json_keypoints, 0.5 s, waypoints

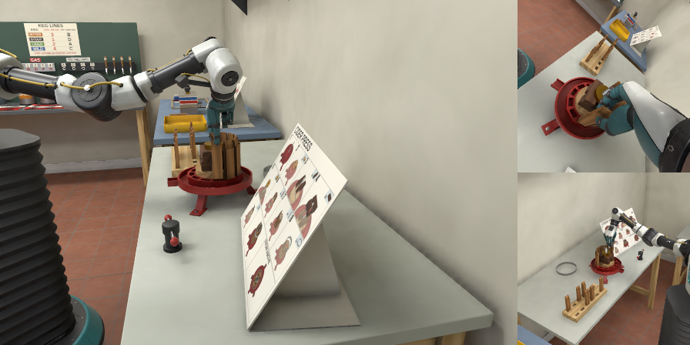R 410 -638 202, 0 0 -100, 63 78 0, 10, tips 14 34 124, 23 59 125, 6 58 125, -10 43 56, -22 42 51. Base. Camera -319 -1346 454, 75 57 -33, 61 -80 0
{"arm": {"points": [410.8, -637.8, 321.6, 401.1, -649.2, 201.6, 419.8, -626.1, 201.6], "thumb": [14.5, 33.6, 123.9], "index": [23.2, 58.6, 125.2], "middle": [6.3, 58.0, 125.5], "ring": [-10.0, 43.0, 56.2], "little": [-21.7, 41.8, 50.6]}, "base": [0.0, 0.0, 0.000]}

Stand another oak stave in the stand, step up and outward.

{"arm": {"points": [411.6, -637.0, 308.5, 405.3, -644.5, 188.5, 417.7, -628.8, 188.5], "thumb": [15.0, 44.4, 120.8], "index": [22.5, 54.1, 123.8], "middle": [5.5, 51.3, 122.1], "ring": [-10.1, 43.2, 56.1], "little": [-21.3, 41.8, 50.5]}, "base": [0.0, -0.1, 0.000]}
